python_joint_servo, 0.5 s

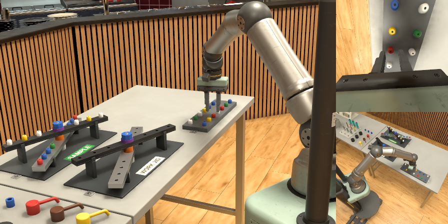R joints 1 39 -16 84 12 59 32, 618 -120 853, 0 0 -100, 79 62 0, 30. Torso joints 408. Base. Camera -646 965 1422, 78 -54 -33, -58 -81 -4
arm.servo_j([0.017, 0.683, -0.287, 1.459, 0.214, 1.031, 0.551])
arm.gripper.move(0.030)
torso.move(0.408)
base.move(0.000, 0.000, 0.000)

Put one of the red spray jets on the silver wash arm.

arm.servo_j([0.000, 0.698, -0.313, 1.482, 0.241, 0.998, 0.531])
